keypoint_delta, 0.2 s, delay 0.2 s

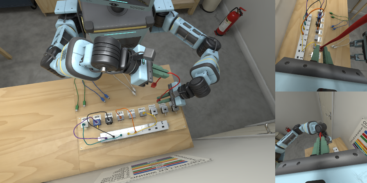R 127 436 220, 86 50 2, 3 -1 -100, 3. L 179 723 213, -65 75 -8, -14 -2 99, 13. Base. Camera 1847, 8 94 33, 100 -9 0

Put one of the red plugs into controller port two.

R500504500501501494500501503 L501500496502500487498500512 B500500500
